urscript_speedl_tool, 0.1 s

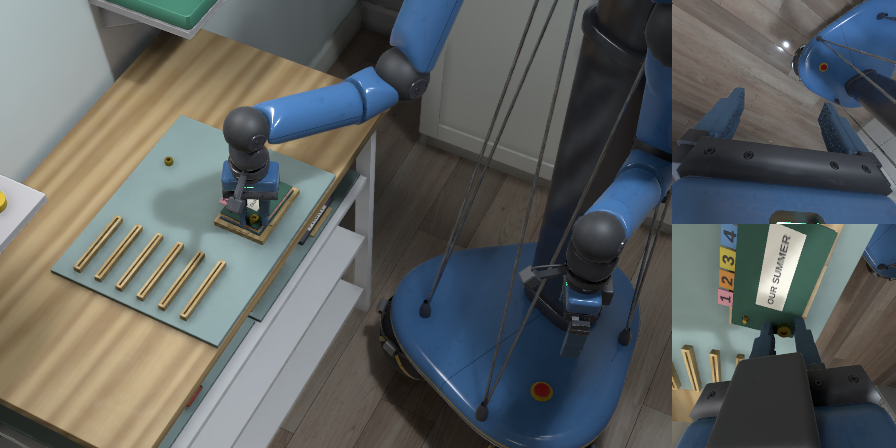R -152 1552 1260, 0 100 0, 100 0 -4, 28. L 369 1502 996, -3 100 -1, 11 1 99, 94. Base. Camera 1607, 0 78 62, 100 0 0

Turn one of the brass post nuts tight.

speedl(in_tool([0.005, 0.007, -0.008, 0.00, 0.00, -0.05]), a=5) # right
rq_move(200) # right
speedl(in_tool([0.000, 0.000, 0.000, 0.00, 0.00, 0.00]), a=5) # left
rq_move(0) # left
set_base([0.000, 0.000, 0.00])
